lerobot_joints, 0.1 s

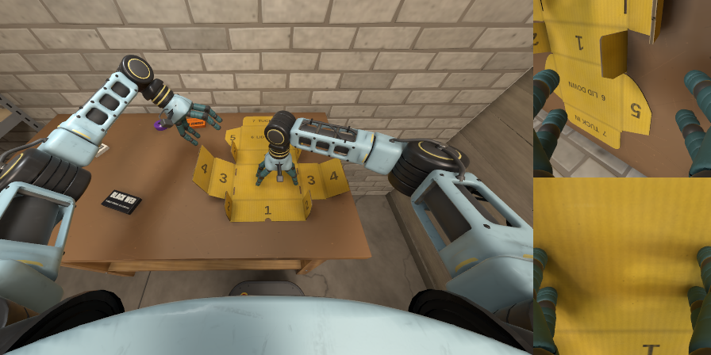R joints 75 20 -88 85 76 -86 -25, 480 -36 885, 0 0 -100, -2 100 0, 112, tips 19 -66 131, 19 66 131, -19 66 131, -19 -66 132. L joints 72 38 -58 60 101 -89 -71, 590 202 1003, 0 -58 -81, -1 81 -58, 96, tips 19 56 132, 19 -56 131, -19 -56 131, -19 56 131. Torso joints 713. Base. Head 0 55. Camera 123 1 1402, 57 0 -82, 0 -100 0
{"right_j1.pos": 74.8, "right_j2.pos": 19.5, "right_j3.pos": -87.5, "right_j4.pos": 85.0, "right_j5.pos": 75.8, "right_j6.pos": -86.2, "right_j7.pos": -25.4, "right_grip.pos": 100, "right_thumb_x.pos": 18.5, "right_thumb_y.pos": -65.9, "right_thumb_z.pos": 131.3, "right_index_x.pos": 18.6, "right_index_y.pos": 66.2, "right_index_z.pos": 131.4, "right_middle_x.pos": -18.6, "right_middle_y.pos": 65.9, "right_middle_z.pos": 130.7, "right_ring_x.pos": -18.6, "right_ring_y.pos": -66.2, "right_ring_z.pos": 131.5, "left_j1.pos": 71.5, "left_j2.pos": 38.2, "left_j3.pos": -57.9, "left_j4.pos": 60.3, "left_j5.pos": 101.1, "left_j6.pos": -89.1, "left_j7.pos": -70.7, "left_grip.pos": 86, "left_thumb_x.pos": 18.6, "left_thumb_y.pos": 56.0, "left_thumb_z.pos": 131.6, "left_index_x.pos": 18.6, "left_index_y.pos": -56.2, "left_index_z.pos": 130.6, "left_middle_x.pos": -18.6, "left_middle_y.pos": -56.1, "left_middle_z.pos": 130.5, "left_ring_x.pos": -18.6, "left_ring_y.pos": 55.7, "left_ring_z.pos": 131.3, "t1.pos": 713.0, "forward.pos": 0.0, "left.pos": 0.0, "turn_left.pos": 0.0, "pan.pos": -0.1, "tilt.pos": 55.2}

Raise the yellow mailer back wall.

{"right_j1.pos": 74.2, "right_j2.pos": 19.1, "right_j3.pos": -88.0, "right_j4.pos": 84.3, "right_j5.pos": 75.5, "right_j6.pos": -85.6, "right_j7.pos": -25.4, "right_grip.pos": 90, "right_thumb_x.pos": 18.7, "right_thumb_y.pos": -61.9, "right_thumb_z.pos": 132.4, "right_index_x.pos": 18.6, "right_index_y.pos": 62.5, "right_index_z.pos": 132.5, "right_middle_x.pos": -18.6, "right_middle_y.pos": 62.6, "right_middle_z.pos": 132.2, "right_ring_x.pos": -18.6, "right_ring_y.pos": -60.5, "right_ring_z.pos": 133.4, "left_j1.pos": 76.2, "left_j2.pos": 32.2, "left_j3.pos": -60.7, "left_j4.pos": 53.8, "left_j5.pos": 96.0, "left_j6.pos": -90.1, "left_j7.pos": -69.8, "left_grip.pos": 86, "left_thumb_x.pos": 18.6, "left_thumb_y.pos": 56.1, "left_thumb_z.pos": 131.7, "left_index_x.pos": 18.6, "left_index_y.pos": -56.2, "left_index_z.pos": 130.6, "left_middle_x.pos": -18.6, "left_middle_y.pos": -56.1, "left_middle_z.pos": 130.6, "left_ring_x.pos": -18.6, "left_ring_y.pos": 55.3, "left_ring_z.pos": 131.3, "t1.pos": 712.2, "forward.pos": 0.0, "left.pos": 0.0, "turn_left.pos": 0.0, "pan.pos": -0.3, "tilt.pos": 55.1}
